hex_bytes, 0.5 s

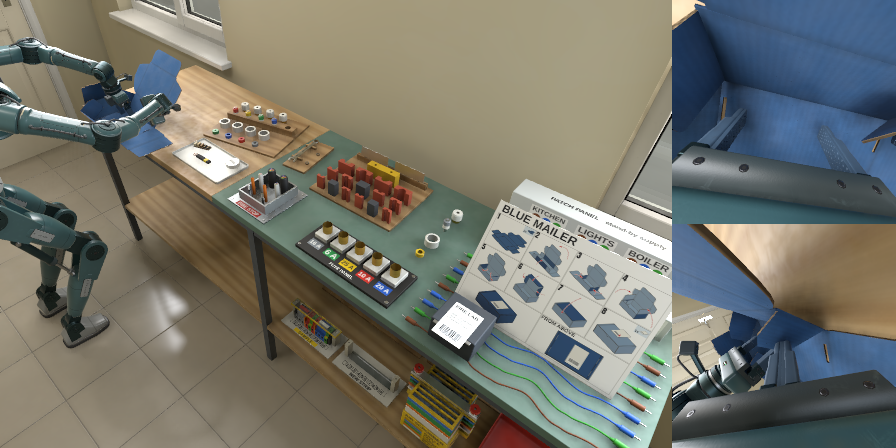R -758 937 1679, -59 57 58, 35 82 -45, 0. L -864 974 1744, 13 98 13, 71 0 -70, 99. Base. Camera 1810, 1 67 74, 100 -1 0

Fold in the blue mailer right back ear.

7508C455287D7D4C92DD1800800800800800800169800800800
